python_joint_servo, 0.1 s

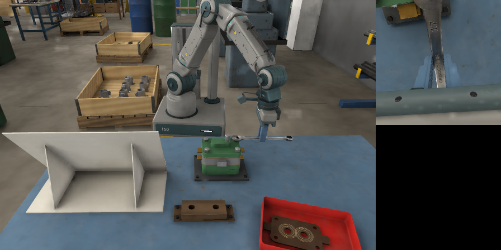R joints -55 25 -16 101 8 57 123, 421 338 120, -2 -1 -100, -100 -4 2, 16. Torso joints 450. Base. Camera 1234 163 635, -86 -10 -51, -11 99 -1
arm.servo_j([-0.963, 0.438, -0.278, 1.755, 0.146, 0.990, 2.154])
arm.gripper.move(0.016)
torso.move(0.450)
base.move(0.000, 0.000, 0.000)

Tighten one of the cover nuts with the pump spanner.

arm.servo_j([-0.959, 0.468, -0.315, 1.713, 0.168, 0.990, 2.265])
arm.gripper.move(0.000)
